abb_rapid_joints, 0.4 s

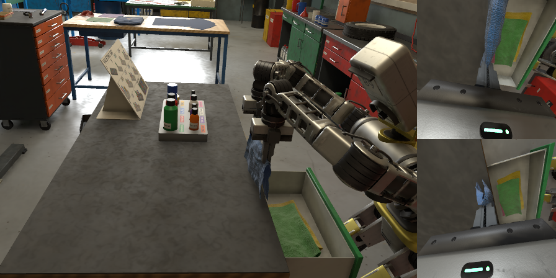R joints 121 35 -94 92 -65 102 -30, 431 -147 966, 1 0 -100, -100 3 -1, 2. L joints 116 17 -89 82 115 -100 -23, 434 27 966, 1 -5 -100, -100 2 -1, 2. Torso joints 222. Base. Camera 685 892 1474, -8 -89 -46, -100 6 6
T_ROB_R: MoveAbsJ [120.6,35.3,-94.0,92.3,-64.6,102.1,-29.5], vmax, fine, tool0;
T_ROB_R: g_MoveTo 2.2;
T_ROB_L: MoveAbsJ [116.4,16.8,-88.6,81.7,114.7,-99.6,-23.3], vmax, fine, tool0;
T_ROB_L: g_MoveTo 2.3;
Set_torso [222.4];
Set_base [0.0,0.0,0.0];

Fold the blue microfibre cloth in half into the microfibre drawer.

T_ROB_R: MoveAbsJ [122.2,31.2,-93.6,98.4,-61.1,98.5,-20.5], vmax, fine, tool0;
T_ROB_R: g_MoveTo 3.7;
T_ROB_L: MoveAbsJ [118.3,27.2,-88.8,95.9,117.3,-99.1,-19.0], vmax, fine, tool0;
T_ROB_L: g_MoveTo 3.7;
Set_base [0.1,0.0,0.0];
